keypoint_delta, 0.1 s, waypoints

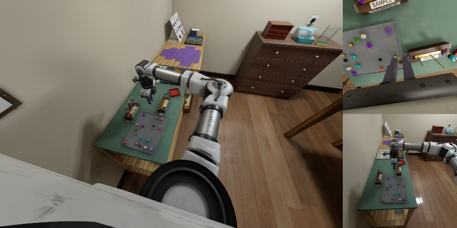R -134 525 519, 0 100 0, 26 0 97, 15. Base. Camera 666, 0 79 62, 100 0 0

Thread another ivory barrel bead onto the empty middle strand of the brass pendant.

R560465569502500506500500497 B500500500
